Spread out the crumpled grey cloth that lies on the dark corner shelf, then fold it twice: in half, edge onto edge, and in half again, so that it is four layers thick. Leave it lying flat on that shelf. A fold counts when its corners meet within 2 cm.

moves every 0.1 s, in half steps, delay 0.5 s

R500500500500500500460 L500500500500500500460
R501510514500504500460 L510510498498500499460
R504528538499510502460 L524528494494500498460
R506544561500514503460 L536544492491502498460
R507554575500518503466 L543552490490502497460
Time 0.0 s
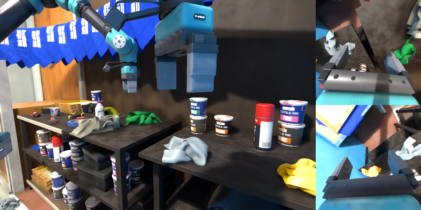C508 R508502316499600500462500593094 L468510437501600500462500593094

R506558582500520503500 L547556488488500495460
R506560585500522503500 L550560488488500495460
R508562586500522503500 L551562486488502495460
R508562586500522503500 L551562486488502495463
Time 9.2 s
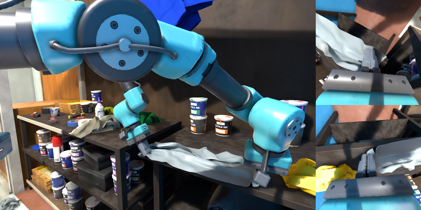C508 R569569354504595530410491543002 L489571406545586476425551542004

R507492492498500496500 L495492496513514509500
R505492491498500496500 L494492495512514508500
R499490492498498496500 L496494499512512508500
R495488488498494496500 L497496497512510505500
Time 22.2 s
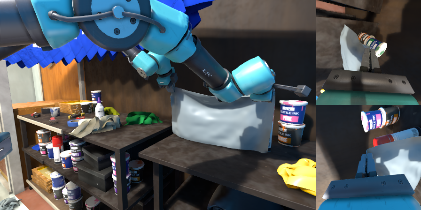C508 R599510392568528567481596479002 L518509454534575557544434561002

R479548469495494503500 L475554471508498497500
R470554461493490505500 L469560463508498497500
R467560456493490508500 L464562456508498497500
R467562453495492506500 L464562453508498497500
R467562453495492503500 L462560452508498497500
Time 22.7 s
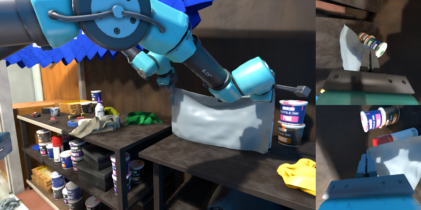C508 R598511392568529568481596479002 L517511453534575557543434561002

R467560453495492503500 L462560452508498497500
R465562452496494505500 L464560450510498495500
R467560453497494503500 L464558453510498495500
R468560451497494503500 L461560451508498497500
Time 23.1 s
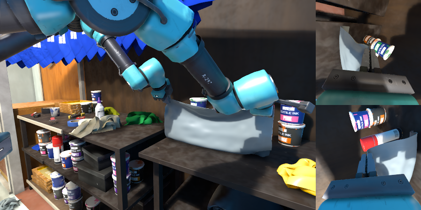C508 R592523384563534570478594474002 L511524446535570563540428557002

R466558450497496503500 L464558450508498497500
R465558452497496503500 L464558450510498495500
R465558452499496502500 L462558449510498495500
R465560452 L463558447508500497500
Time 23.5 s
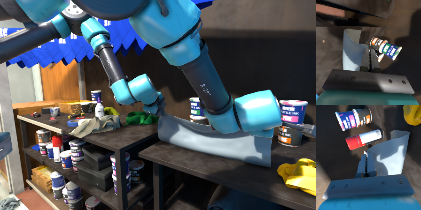C508 R585536373558538572477593469002 L503537435536564568537423552002

R466560450499498502500 L463556447508498497500
R466556450 L464554450510498495500
R466552450 L464552450510498495500
R468544457502500501500 L468544454508498497500
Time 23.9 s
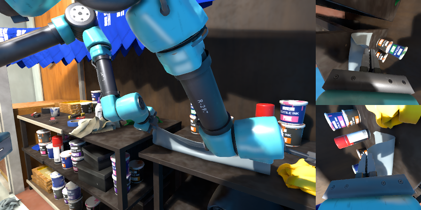C508 R577549362555540573477592467002 L494550424538558572533419548002

R476532464 L476532464507498498500
R486516480 L486516480
R495504493
hold
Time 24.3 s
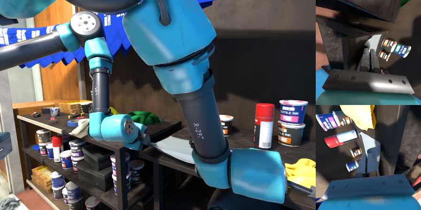C508 R569562351553541574477591466002 L486563412539552576530415543002

hold
hold
hold
R506474508 L503474505496502502500
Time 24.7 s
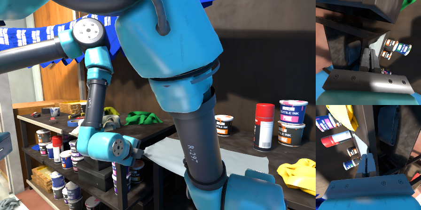C508 R564569344553541574476591467002 L481570404539547579528412539002

R513446516 L509446511489502504500
R516424519500502500500 L512424513484502507500
R515414516501504498500 L514412512482504508500
R512408513 L509408508482504508500
R508406509500502500500 L506406505482504508500
R506406505500504500500 L506404505481502510500
